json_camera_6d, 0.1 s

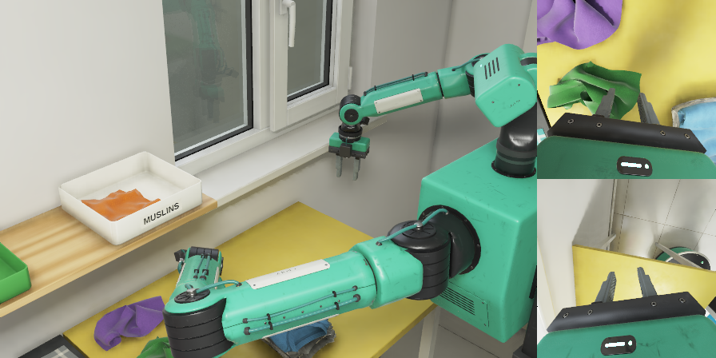R 236 -15 1987, 0 87 49, 92 19 -34, 40. L -165 332 1560, -12 72 68, 91 -20 37, 42. Base. Camera 1907, 0 -87 -49
{"right": {"position": [0.236, -0.015, 1.987], "rotation": [0.388, -0.451, 0.804, 0.922, 0.192, -0.337], "gripper": 0.040}, "left": {"position": [-0.165, 0.332, 1.560], "rotation": [-0.405, -0.662, 0.630, 0.906, -0.201, 0.372], "gripper": 0.042}, "base": [0.000, 0.000, 0.000]}

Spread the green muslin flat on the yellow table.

{"right": {"position": [0.236, -0.015, 1.987], "rotation": [0.388, -0.450, 0.805, 0.922, 0.192, -0.337], "gripper": 0.040}, "left": {"position": [-0.169, 0.337, 1.571], "rotation": [-0.398, -0.663, 0.634, 0.910, -0.198, 0.364], "gripper": 0.042}, "base": [0.000, 0.000, 0.000]}
